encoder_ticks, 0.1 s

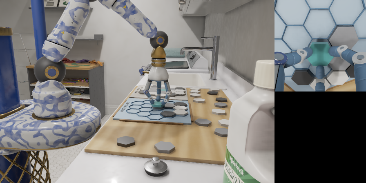R joints -36 22 -18 111 10 48 -16, 454 157 56, 0 1 -100, 87 49 1, 36, tips 0 -25 146, 23 13 146, -24 13 146. Torso joints 586. Base. Camera 526 -784 328, -16 96 -24, 99 17 0
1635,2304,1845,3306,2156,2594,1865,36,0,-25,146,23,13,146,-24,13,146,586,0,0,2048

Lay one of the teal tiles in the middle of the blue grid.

1636,2310,1847,3308,2159,2585,1864,22,0,-6,137,-2,-1,132,1,-1,132,586,0,0,2048
